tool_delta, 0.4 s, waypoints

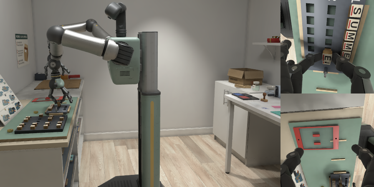R -630 252 2111, 0 100 1, 99 -1 17, 100, tips 0 -59 145, 23 101 130, 0 58 147, -23 102 129. L -514 384 1767, 5 100 0, -99 5 -16, 13, tips 0 16 144, 23 -78 145, 0 -15 146, -23 -78 145. Base. Camera 454, 0 19 98, 100 0 0

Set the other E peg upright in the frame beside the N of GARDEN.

R500500500500500500501t500500500i500502499m500500500r500500500 L499500502502498500487t500486494i500500500m500522490r500499500 B500500500
